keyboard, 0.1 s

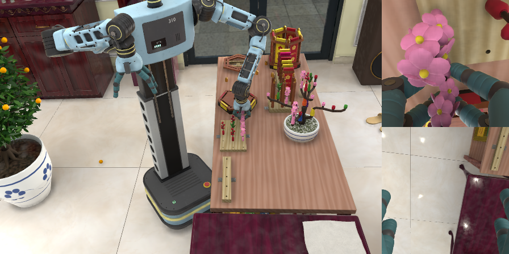R -248 628 969, 0 100 0, 100 0 4, 112, tips 19 -66 131, 19 66 131, -19 66 131, -19 -66 131. L 169 1147 1436, 8 96 28, -96 0 27, 4, tips 19 11 130, 19 -10 131, -19 -5 130, -19 5 130. Base. Camera 1197, -6 64 77, 100 9 0

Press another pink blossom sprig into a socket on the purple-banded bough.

L> r21 x4
